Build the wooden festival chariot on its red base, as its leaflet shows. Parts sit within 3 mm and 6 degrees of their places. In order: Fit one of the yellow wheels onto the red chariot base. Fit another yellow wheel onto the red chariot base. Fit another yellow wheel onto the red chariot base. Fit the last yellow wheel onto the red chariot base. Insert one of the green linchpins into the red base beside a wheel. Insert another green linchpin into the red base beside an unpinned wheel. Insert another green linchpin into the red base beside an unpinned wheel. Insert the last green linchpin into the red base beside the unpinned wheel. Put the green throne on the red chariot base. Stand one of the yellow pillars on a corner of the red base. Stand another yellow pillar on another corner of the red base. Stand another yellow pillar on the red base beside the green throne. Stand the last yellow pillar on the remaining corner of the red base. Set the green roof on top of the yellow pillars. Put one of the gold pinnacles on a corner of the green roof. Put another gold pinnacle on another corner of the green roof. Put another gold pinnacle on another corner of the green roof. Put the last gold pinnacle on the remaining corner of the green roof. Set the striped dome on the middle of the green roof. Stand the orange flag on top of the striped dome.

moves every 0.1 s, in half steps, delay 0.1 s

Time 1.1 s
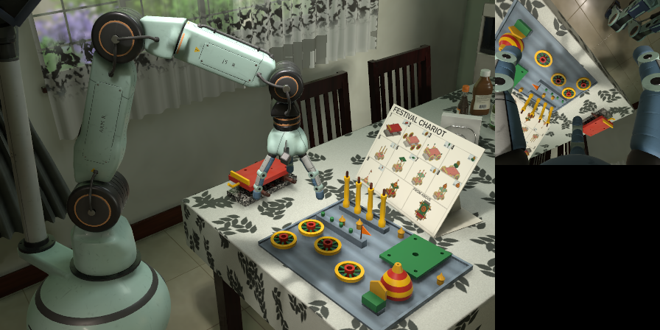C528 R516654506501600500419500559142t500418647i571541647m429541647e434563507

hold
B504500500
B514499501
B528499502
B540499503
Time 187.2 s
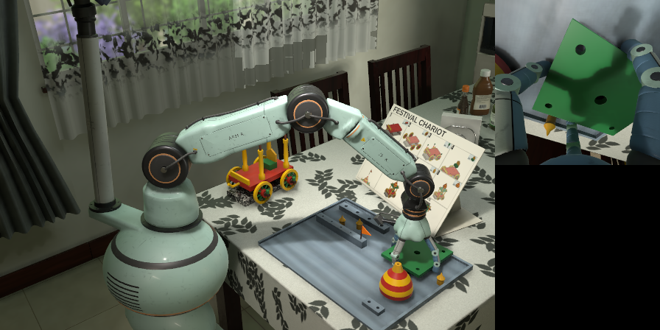C528 R600735533500600500581500559110t500457649i568523647m431526648e530622541

Ri438491495m561488497
R500496500t500508499m561489497
R500484500t500507499i438491495m562489497
R500472500t500506499i437492495m562490497
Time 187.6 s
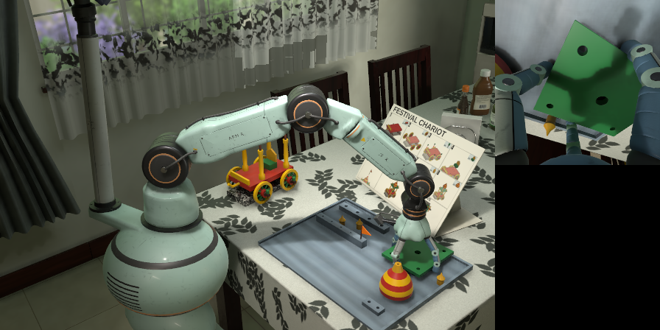C528 R600735533500600500581500559110t500457649i568525647m431526648e530622541

R502464501t500505499m562491497
R502466501t500504500i437493495m563492497
R500480500t500503500i436493495
Rt500502500i436494495m563493497
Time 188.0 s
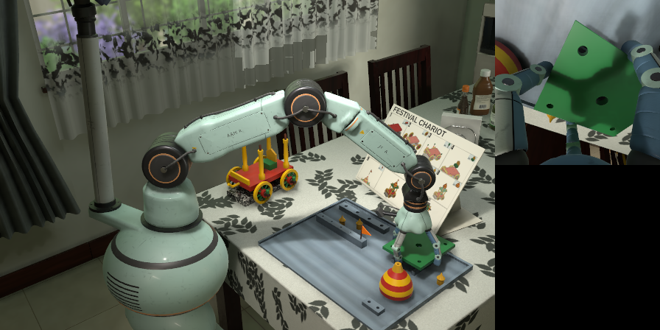C528 R600728533500600500581500559110t500457649i568525647m431527648e529618541

Rt500501500i436495495m564493497
Rm564494497
R499498502t500499500i435495494
R492492508i435496494m565495496
R484484517t500498500i434497494
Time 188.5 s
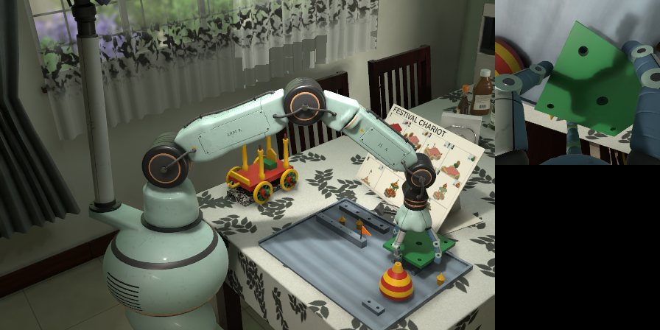C528 R600728533500600500581500559111t500456649i568526647m431528648e528617542

R470472535t500514497i443480495m557479497
R457460551i443480496
R442444567500498500500t500512498
R433438578502498501500i442483496m558482498
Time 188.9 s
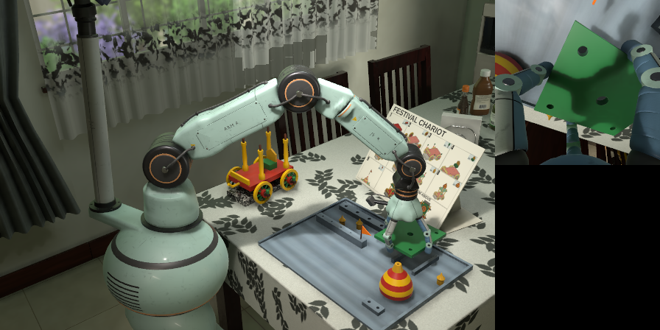C528 R592721542500600500580500559109t500457649i568524647m431526648e522604548

R428434585
R427432586
R425436586i442484496
R425442586501498503500m558483498
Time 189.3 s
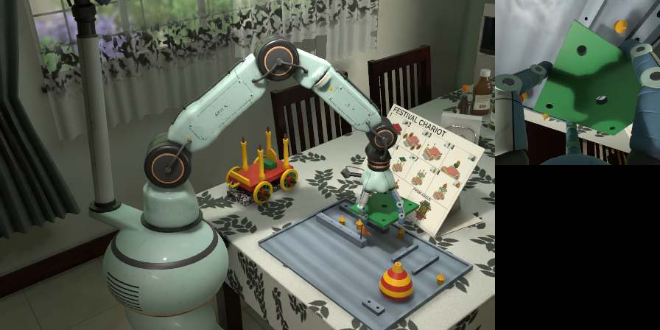C528 R576707561501600500580499560110t500457649i568524647m431525648e507588558

R431450582
R439460572m558484498
R449470559
R458478548i441485496
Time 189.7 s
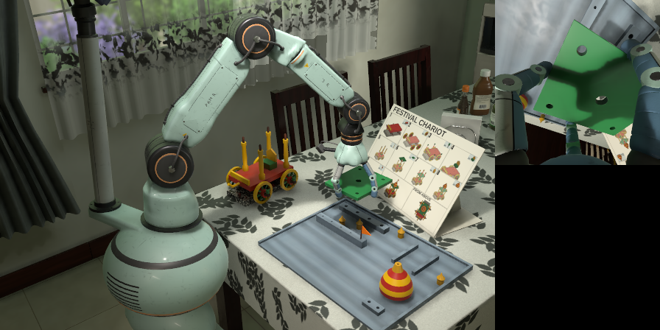C528 R562697577500600500580500561110t500457649i568524647m431526648e495579564

R458478549
R448474561499498502500
R439468574m559484498
R434468579
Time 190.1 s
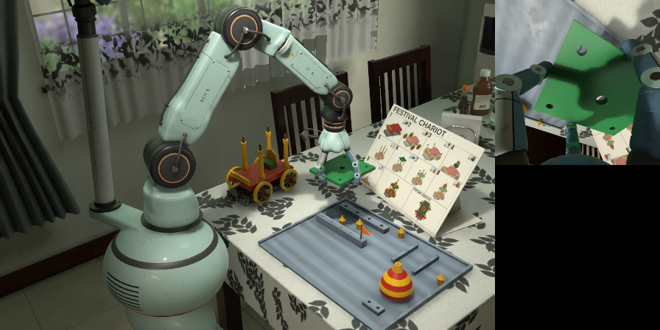C528 R551692589499600500579501561110t500457649i568524647m431526648e487574567

R441470568m559485498
R452476553502498501500
R458480548i441486496
R457480551
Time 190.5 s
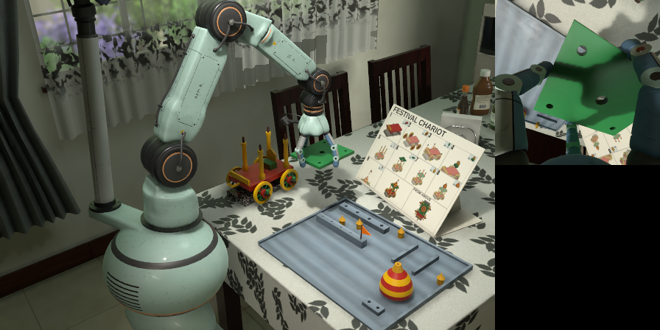C528 R539686604499600500579500562110t500457649i568524647m431526648e478571570

R447480564
R435480577
R428482583
R428488583502498501500
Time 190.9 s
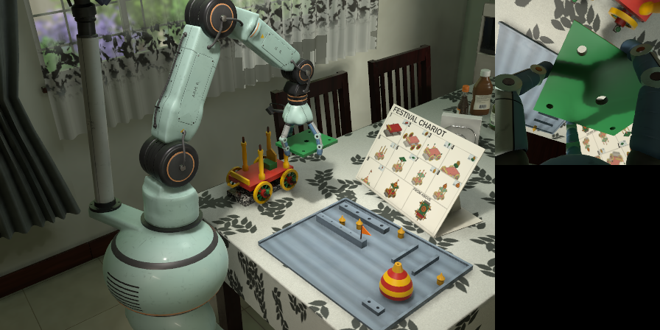C528 R526682618499600500579501562110t500457649i568524647m431526648e472569573

R430492584
R431494582
R429494581
R433496578i440486496m560486498
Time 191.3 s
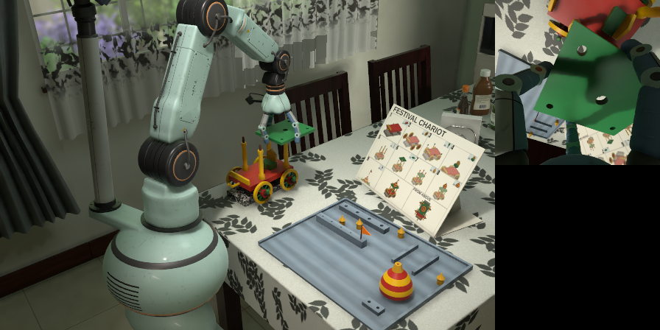C528 R510680637499600500578501562110t500457649i568524647m431526648e467570579

R445504564502498501500
R460512548
R478520527t500511498
R492522510m560486497
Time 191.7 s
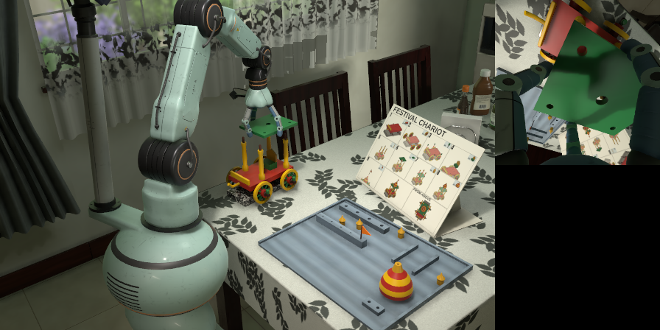C528 R499681649499600501578501563110t500457649i568524647m431526648e466573585

R499516502
Ri440487496
hold
hold
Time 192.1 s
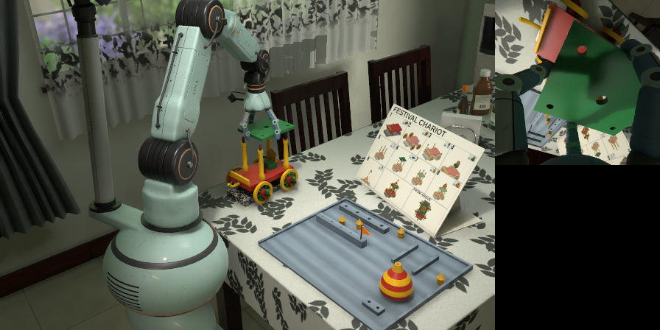C528 R499684650499600501578501563110t500457649i568524647m431526648e466573586

R493508495
R489516491503502499500
R489520491t500510498
R492520492
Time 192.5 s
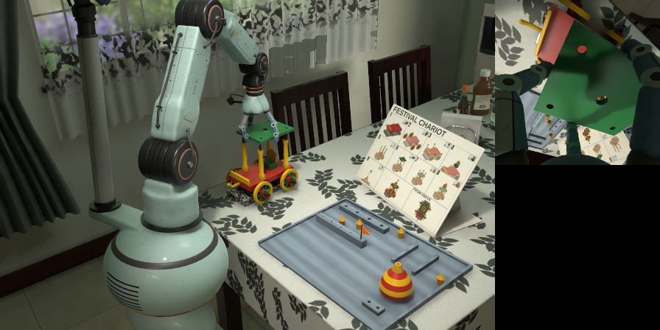C528 R497687649499600502578500562110t500457649i568524647m431526648e466573586

R495522496
R498520499
R499520502
R500520500
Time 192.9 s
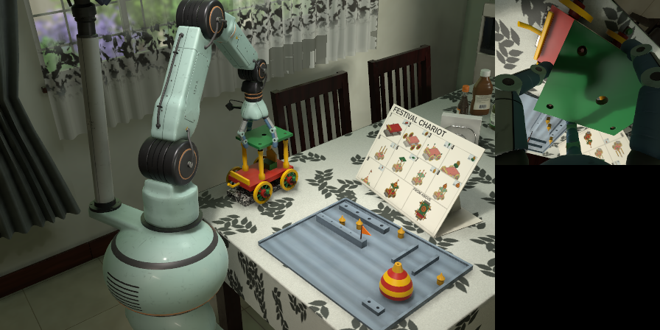C528 R497692648499600502578500562110t500457649i568524647m431526648e467574588

R500516500
R500510500i439488495
hold
hold
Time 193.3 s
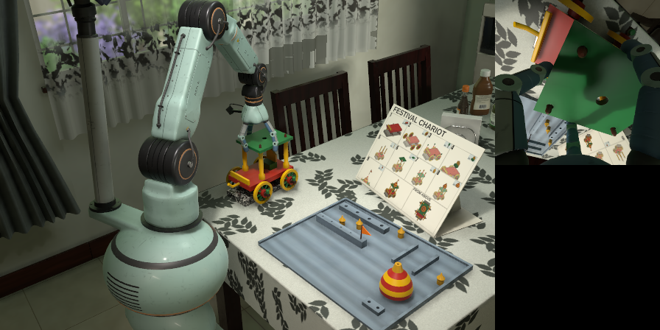C528 R497694648499600502578499562110t500457649i568524647m431526648e467575589

Rt500509499
Rt500492501i488498504m513498504
Rt500487502i506504500m493504499
Rt500486501
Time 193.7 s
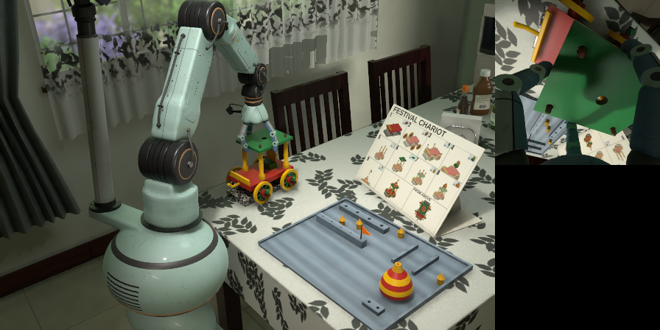C528 R497694648499600502578499562117t500452650i570525648m429527648e467575589

Rt500494500i506505499m493505498
R500502500t500503499i508506497m493505497
Rt500503499i508508496m494507497
Rt500496498i503510497m499508498
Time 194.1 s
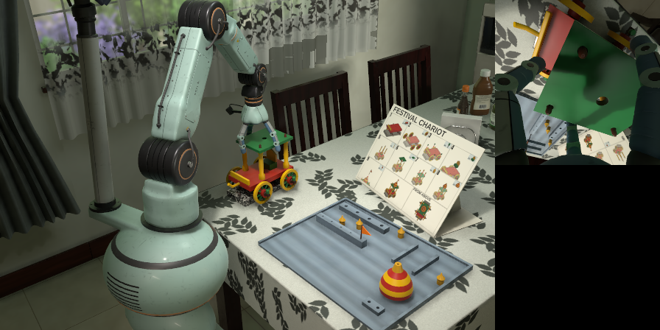C528 R497695648499600502578499562133t500448650i579532645m420534645e467575589

Rt500491498i498509499m502508499
Rt500490498i496507500m504506500
Rt500493499i497505500m502505500
Rt500495499
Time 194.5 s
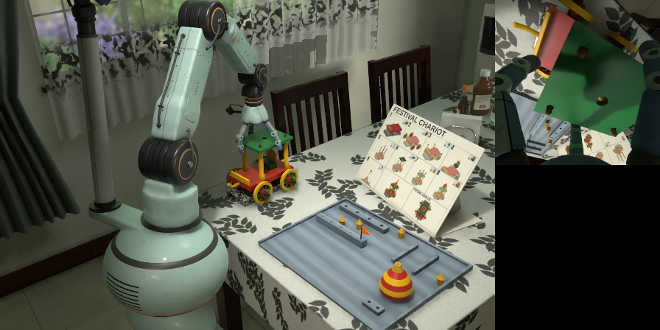C528 R497695648499600502578499562142t500438647i577542644m423542644e467575589

hold
hold
R500492500i500501500
R500484500
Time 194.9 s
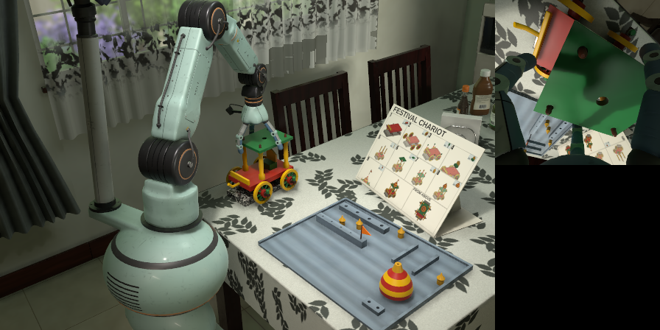C528 R497694648499600502578499562142t500435647i576543644m423544644e467575588

R500470500
R500462500t500501500
R500468500
R500478500
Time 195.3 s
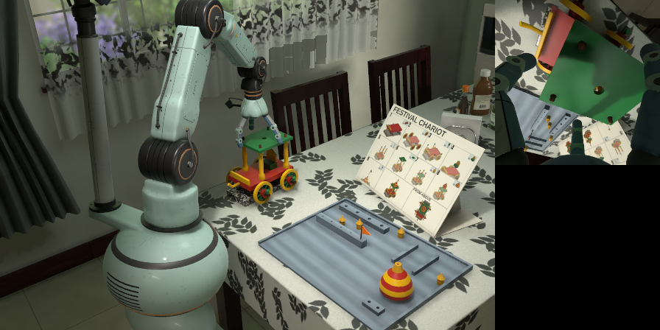C528 R497687648499600502578499562142t500436647i576544644m423544644e466573585

hold
R500498500
hold
hold
R510496491t500502500i484491503m516491503
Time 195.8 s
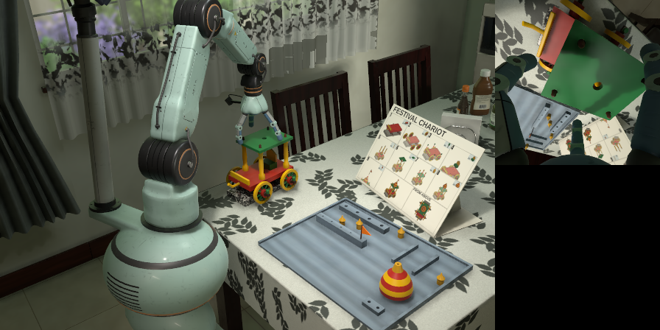C528 R497686648499600502578499562142t500436647i576544644m423544644e465572585

R524492480
R544484462
R564478445t500501500i491494500m509495500
R582474428498502499500t500501500i491495500m509495500
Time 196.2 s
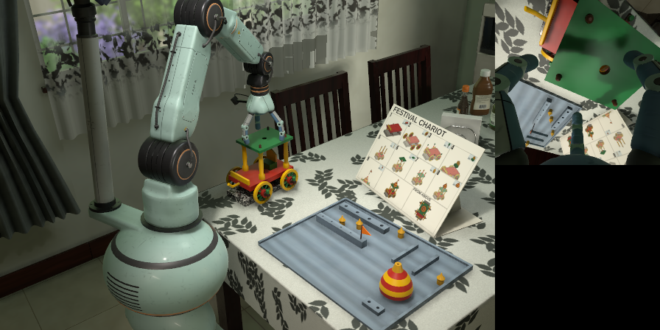C528 R506683640499600502578499562117t500438647i560535647m440534647e467570580

R593476418t500494500i491495499m509495499
R587488422t500489500i491495500m509495500
R576502432i491495500m510495500
R556512450498502499500i490494500m510494500
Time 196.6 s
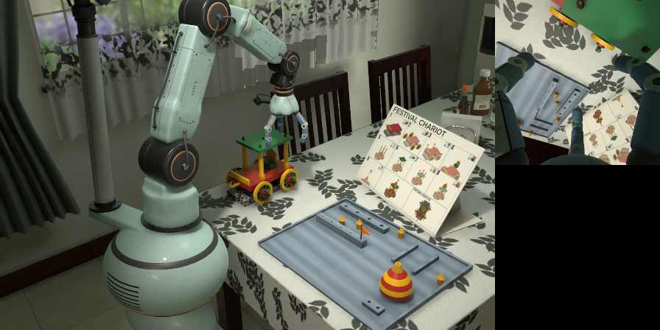C528 R524680624499600502579500562107t500429647i549528647m451528647e472570574

R544516462i490494500m510495500
R551522456i490494500m510494500
R558526449i490494500m510494500
R559528447i490494500m510494500
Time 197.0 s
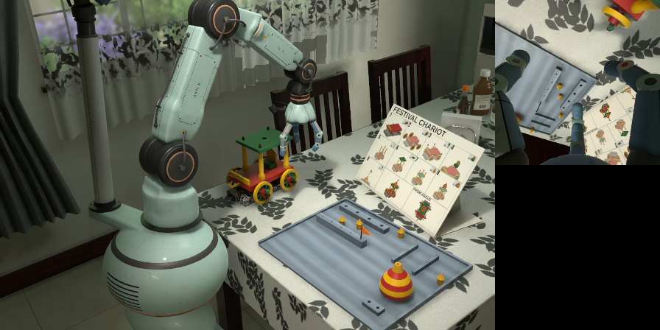C528 R536684614499600502579500561090t500427647i538522647m462522647e478572573

R553524451i489494500m511494500
R546522458i489494500m511494500
R545526460498502499500i489494500m511494500
R554540453t500514500i497498499m503498499
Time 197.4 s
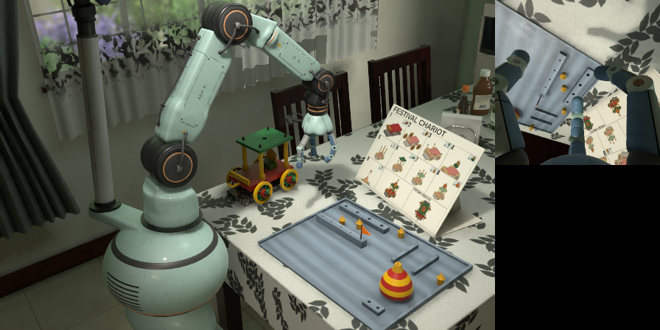C528 R547690604499600501579500561072t500427647i525515647m475515647e486575572

R564554445t500520500i495497497m506497497
R568566442i497498500m504498500
R563574444t500515500m503498501
R561578443499502497500t500512499
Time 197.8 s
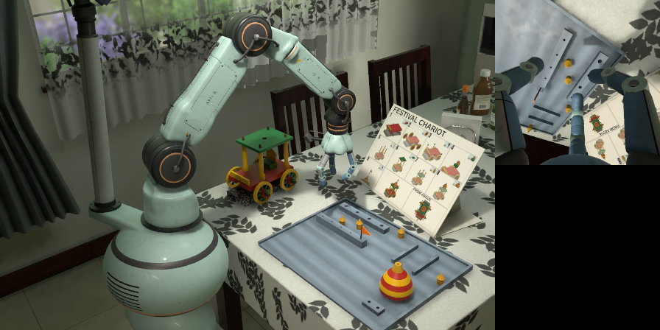C528 R561704591498600501580501560051t500447647i521512646m479512646e500585570

R562578446t500512499
R554574453t500512500
R545572460t500512501
R525556476t500511501
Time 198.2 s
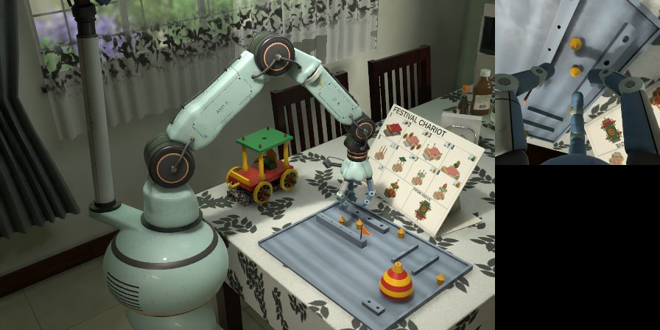C528 R573720581499600500580501560040t500463647i520512647m480512647e513597567

R509536493t500512500
R500518500t500502499i497499499m503499499
Rt500504498i493496497m507496497
Rt500502499i499499499m501499499
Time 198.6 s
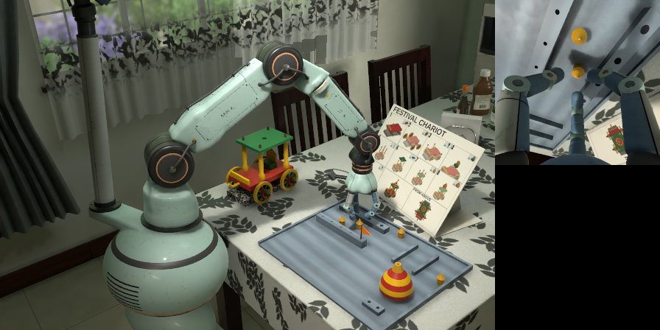C528 R574725580500600500580500560031t500471646i518511646m482511646e515601567

Rt500507499i496498498m504498498
R500500500t500508498i494497497m506497497
R500506500t500508497i492495496m508495496
R500514500t500500501i505503502m495503502
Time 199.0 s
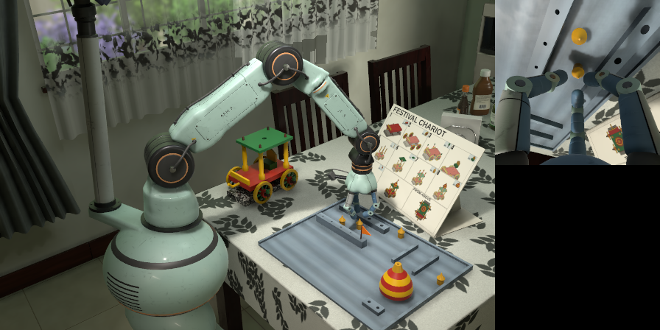C528 R574726580500600500580500560016t500479644i512507643m488507643e516601567

R499528502i508504504
R499540502498502499500t500497503
R500540500
R500530500500500500500
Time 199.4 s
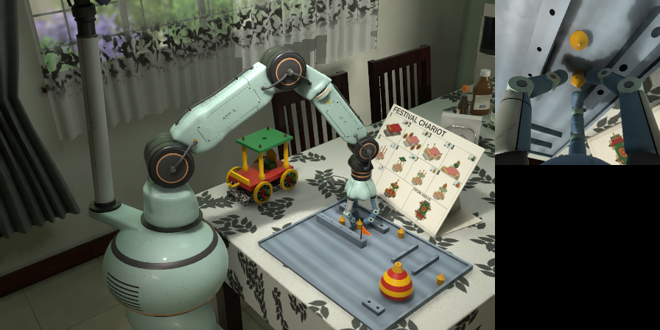C528 R574733580500600499581500559029t500477647i519511647m481511646e518606569

R500516500
R500506500
hold
hold
Rt500502500i499499500
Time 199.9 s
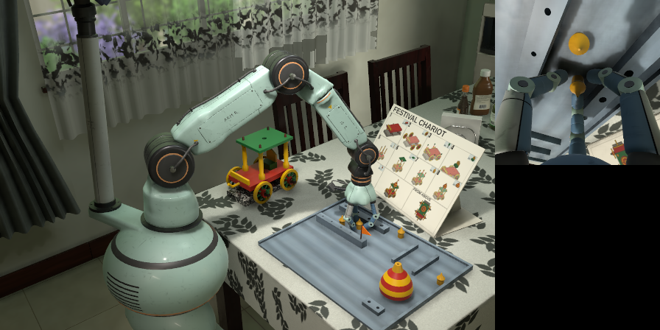C528 R574735580500600500581500559029t500477647i520511647m480511646e519607569

Rt500505500i495497500m504498500
Rt500505500
Rt500505500i495497500m504498500
Rt500505500i495497500m504498500
Rt500505500i495497500m504498500
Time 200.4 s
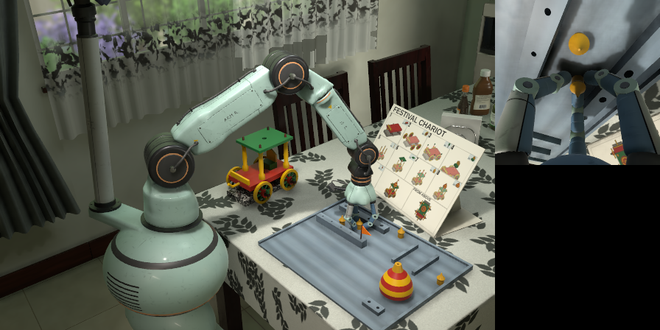C528 R574735580500600500581500559019t500483647i515508647m484510646e519607569

Rt500505500i495497500m504497500
Rt500502499i497499498m502499499
Rt500505497i493496496m506496497
Rt500505497i492496495m507496496
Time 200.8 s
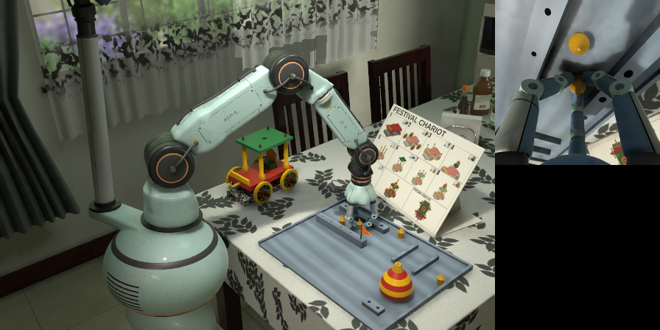C528 R574735580500600500581500559015t500485647i513507647m485509647e519607569

hold
R500492500
R500480500
R500472500
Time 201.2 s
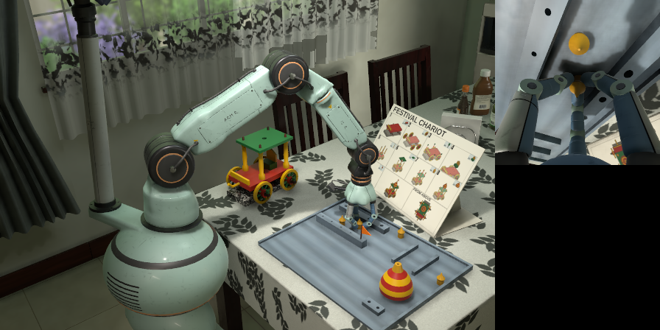C528 R574734580500600500581500559013t500486647i512507647m486508646e518606569

R500472500
R500480500
hold
R502498501
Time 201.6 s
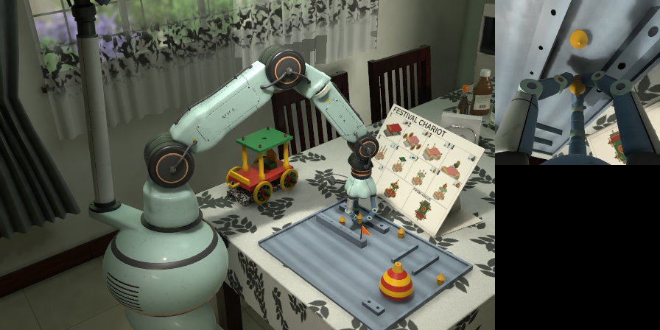C528 R574729580500600500581500559013t500486647i512507647m486508646e517603568

hold
R500500500
R496496505
R490488513
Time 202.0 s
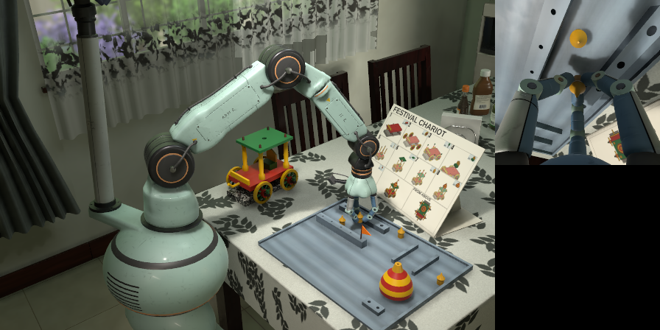C528 R574729580500600500581500559013t500486647i512507647m486508646e517603568

R479474530
R465460548
R452444567499498502500
R443432580
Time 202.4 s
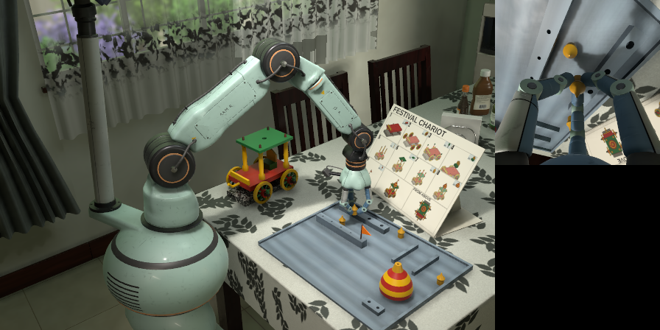C528 R568722588500600500581500559013t500486647i512507647m486508646e510596573

R437426588
R436428590499498502500
R442440582
R450450572
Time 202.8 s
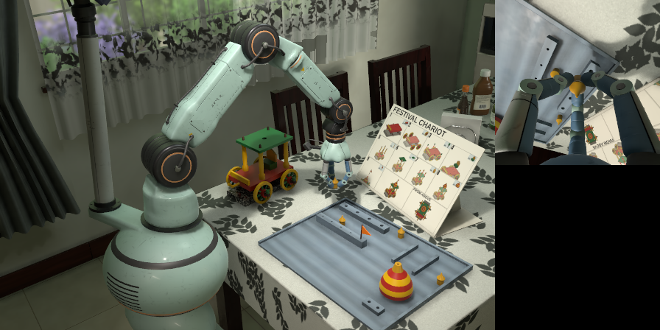C528 R555707607500600499579501561013t500486647i512507647m486508646e496586579

R458464558
R467472547500498500500
R466472551
R457464562
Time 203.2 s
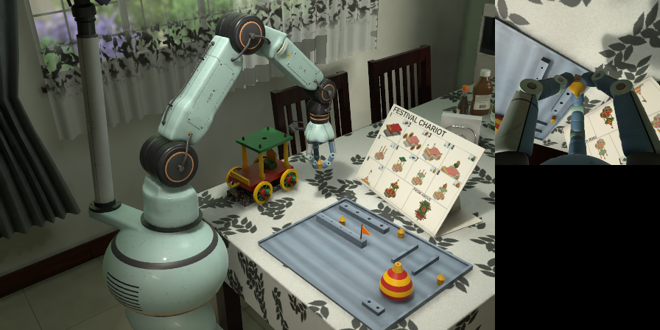C528 R546699620500600499579501561013t500486647i512507647m486508646e489582582

R452462567499498502500
R453464565
R459470557
R467474547
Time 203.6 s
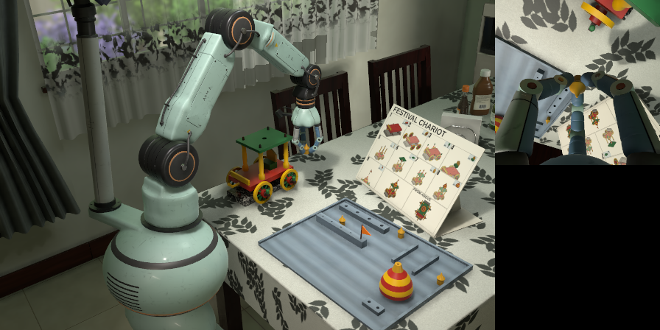C528 R536691634499600498578502562013t500486647i512507647m486508646e483581586

R463474552
R452468569i494496497
R443466578499498502500
R438468587
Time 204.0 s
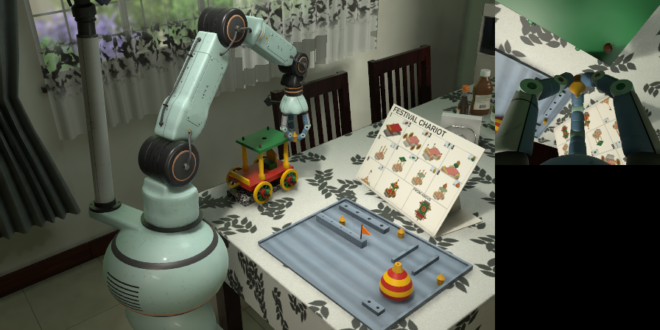C528 R526684647499600498578502562013t500486647i512507647m486508646e478581590

R439474587499498502500
R440476586
R447482575
R456492559502498501500
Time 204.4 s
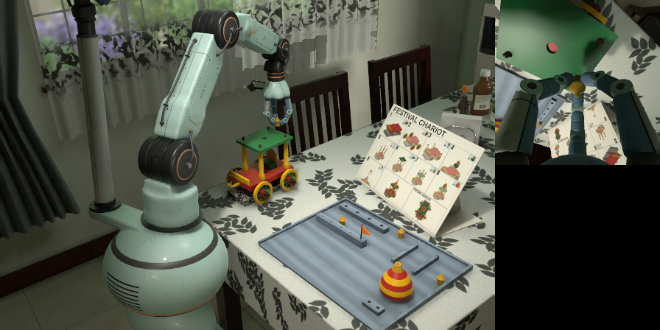C528 R513678665498600497577503563013t500486647i512506647m486508646e474585598

R474508537
R489522517
R498520506
hold
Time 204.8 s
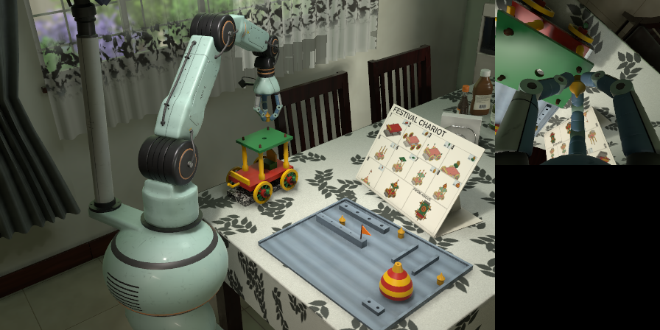C528 R508681672498600498577503564013t500486647i512506647m486508646e473587602

R501502498
hold
hold
R500506500
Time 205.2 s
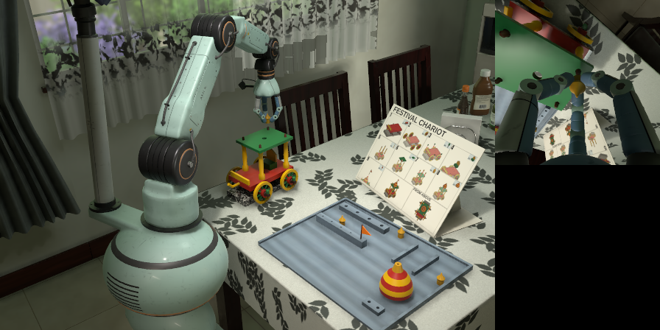C528 R508681672498600498577503564013t500486647i512506647m486508646e473587601

R501514498499500502500
R501520498
R502520501
R500520500
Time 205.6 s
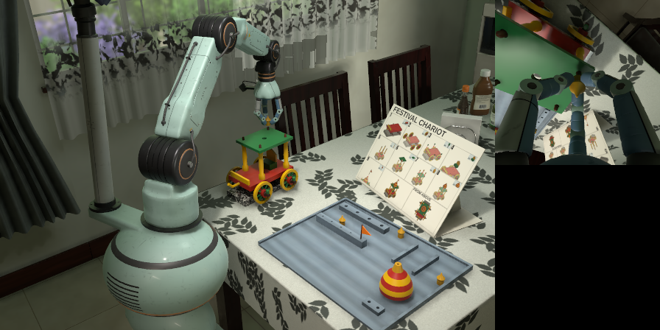C528 R508684672497600498577504564013t500486647i512506647m486508646e474589603

R500518500
R500514500
R500512500
R500508500
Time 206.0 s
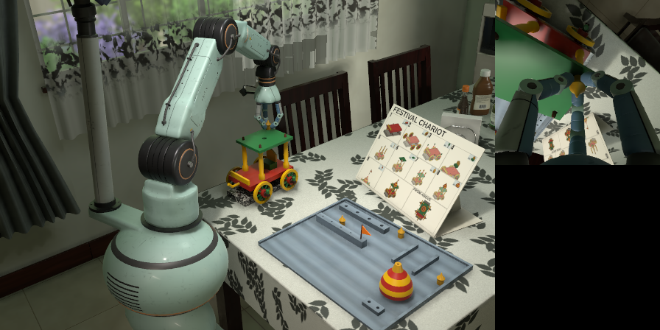C528 R508688672497600498577504564013t500486647i512506647m486508646e474590603

hold
hold
R500504500497500501500
Rt500504498i495498498m505497498
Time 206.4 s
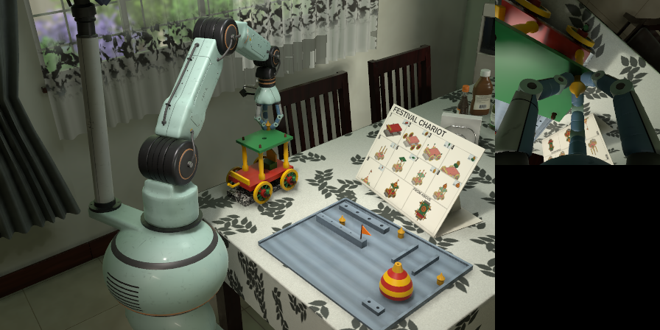C528 R508688672497600498577504564013t500486647i512506647m486508646e474590604

Rt500501499i499499499m501499499
Rt500499500i501501500m499501500
Rt500496500i503502500m497502500
Rt500494500i505503500m495503500
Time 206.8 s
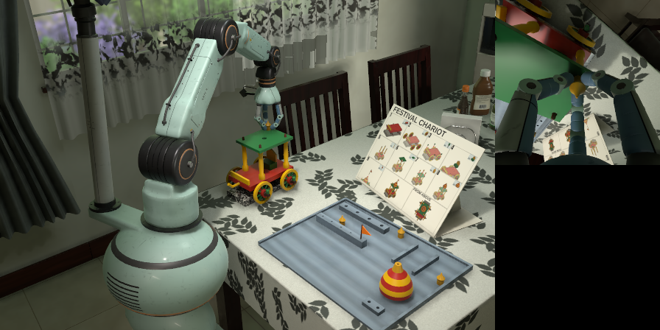C528 R508689672497600497577505564016t500485646i513507647m485509646e474590604

Rt500492500i508505500m493504500
Ri508506500m496502500
Rt500497500i507505500m499501500
Ri505504500
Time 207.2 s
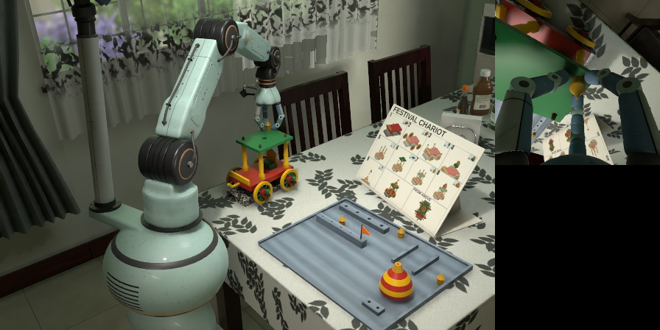C528 R508689672497600497577505564030t500477646i520511646m479512646e475590604

Ri504502501
Ri502501501
hold
Ri500500501
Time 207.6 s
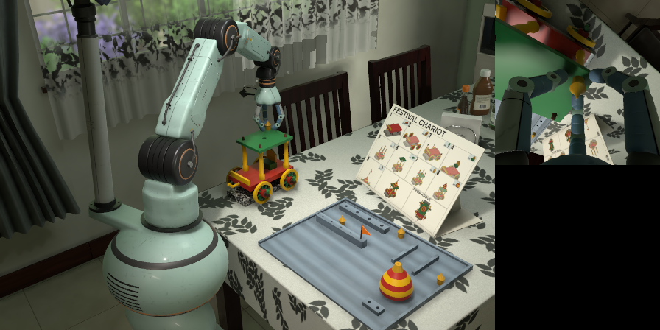C528 R508689672497600497577505564032t500477646i523513646m480512646e474590604

R500498500
R500488500i499500501
R503474499i498499500
R504458495
